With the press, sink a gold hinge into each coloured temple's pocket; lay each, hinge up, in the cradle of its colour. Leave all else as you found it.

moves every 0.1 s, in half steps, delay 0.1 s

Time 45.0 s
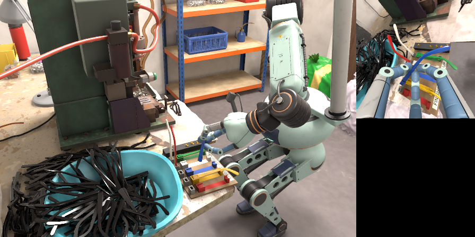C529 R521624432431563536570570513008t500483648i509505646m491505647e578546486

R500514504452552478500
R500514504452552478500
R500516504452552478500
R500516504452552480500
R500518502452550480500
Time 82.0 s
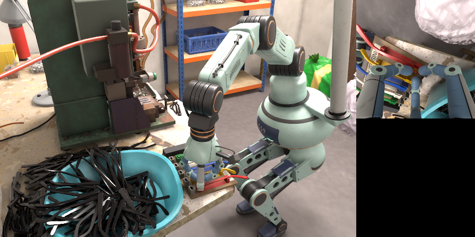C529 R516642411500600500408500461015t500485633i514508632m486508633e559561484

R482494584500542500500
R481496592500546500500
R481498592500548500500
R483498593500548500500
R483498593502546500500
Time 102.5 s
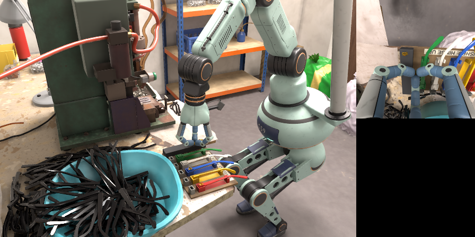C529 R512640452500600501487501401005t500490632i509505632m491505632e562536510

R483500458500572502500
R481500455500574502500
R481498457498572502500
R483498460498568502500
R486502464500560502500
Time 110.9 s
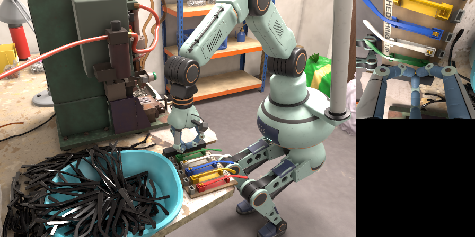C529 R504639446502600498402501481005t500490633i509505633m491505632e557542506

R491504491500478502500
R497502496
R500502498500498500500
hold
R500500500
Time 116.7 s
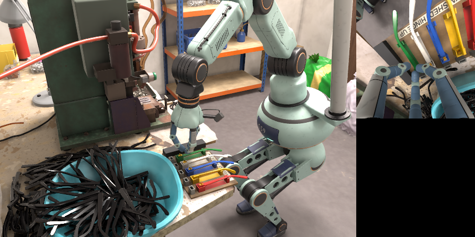C529 R506637444495600501444498417010t500479647i508504647m491505647e560540506

R512498503500464502500
R512500503502464502500
R512500501501464504500
R510500501501464504500
R510500503502466502500
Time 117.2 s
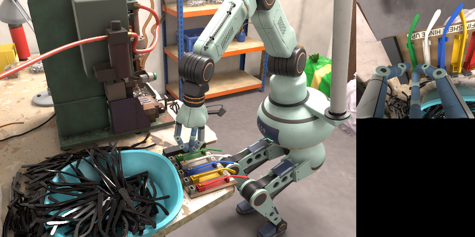C529 R509637445492600499475497403010t500479647i508504647m491505647e562537508

R510500503502464502500
R512500503502464502500
R512500503502464502500
R510498503502464502500
R512500503502464502500
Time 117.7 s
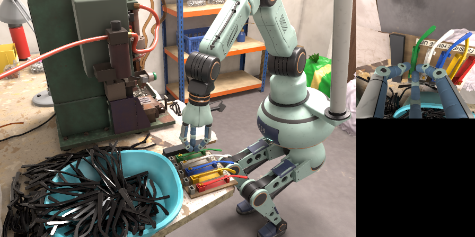C529 R512637446490599498509498400010t500479647i508504647m491505647e564535509

R512502503502466502500
R510502503502468502500
R506506501500478502500
R504510500500488502500
R502512500500494500500
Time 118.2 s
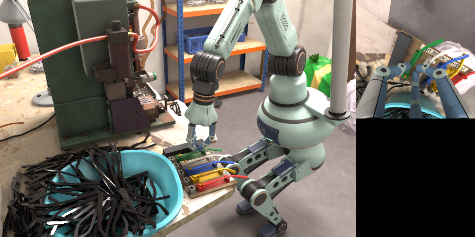C529 R515637447489599496537500407010t500479647i508504647m491505647e566533511

R500508500500498500500
hold
hold
R502508500
R502516502
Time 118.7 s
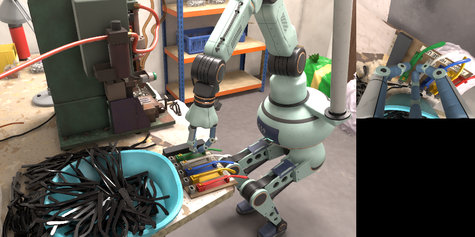C529 R515639447489599495540500408010t500479647i508504647m491505647e566533511

R502518502
R500516502
R500510502
R502504502
hold
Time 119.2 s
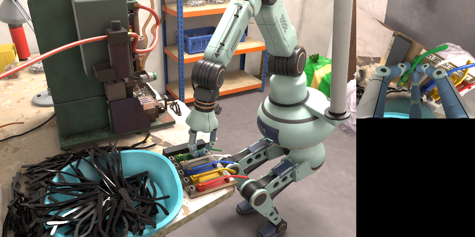C529 R515643447489599495540500408010t500479647i508504647m491505647e565534510

hold
hold
Rt500503500
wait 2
Rt500503500
hold
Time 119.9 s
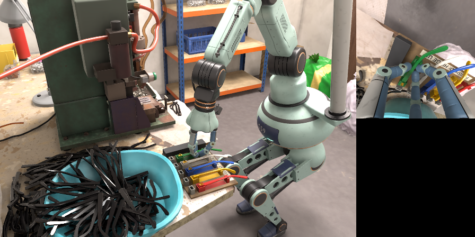C529 R515643447489599495540500408009t500482647i508505647m491505647e565534510

Ri501501500
Ri502501500m500500499
hold
Ri502500500
Ri500499500m500498500
hold
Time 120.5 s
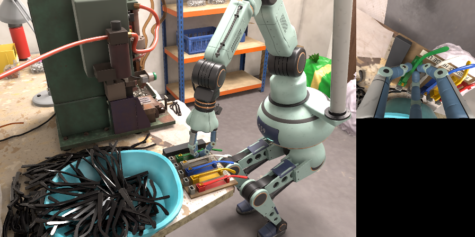C529 R515643447489599495540500408010t500483647i510506647m491506646e565534510

Rm500497500
hold
R500496500
R500488500
R505476505
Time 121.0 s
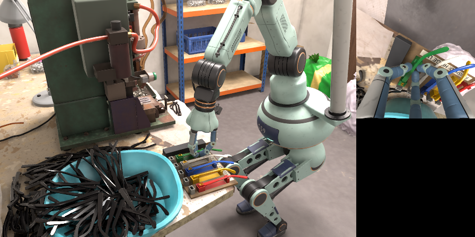C529 R515643447489599495540500408009t500483647i509506647m491505647e565534510

R510468513
R510462535
R507460559
R500462581
R494466596
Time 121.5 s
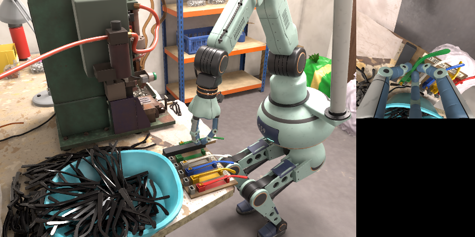C529 R517634455488599495540500408009t500483647i509506647m491504647e569528518

R492468602
R490470601
R481476602
R473484602
R463490600
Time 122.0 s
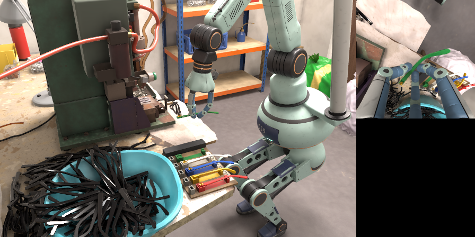C529 R515626481489599494540499408009t500483647i509506647m491504647e579520533

R456494599
R454498599
R454500597
R451498591
R448498582
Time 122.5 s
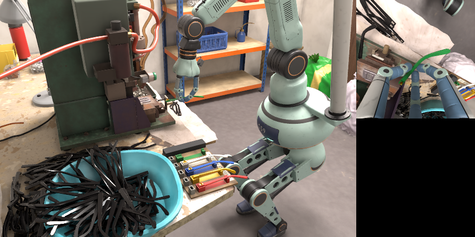C529 R503624508489599494540499408009t500483647i509506647m491504647e580518538

R444498562502500500500
R441498541
R445502519
R457508505
R472508497
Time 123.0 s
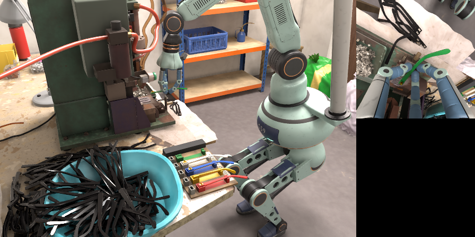C529 R488624523489599495540499408009t500483647i509506647m491504647e571522538

R484506496
R494504497
R498502498
hold
hold
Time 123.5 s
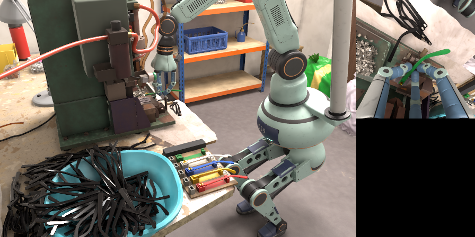C529 R484625522489599495540500408009t500483647i509506647m491504647e567523537

R496504498502498502500
R491506493504496502500
R485510490503496504500
R485512490503496504500
R489510493503498504500
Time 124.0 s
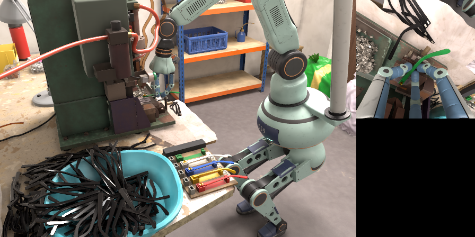C529 R482627521487599497542503409009t500483647i509506647m491504647e566524537

R491510495
R494510497
R496508498
hold
R500502500i499499499
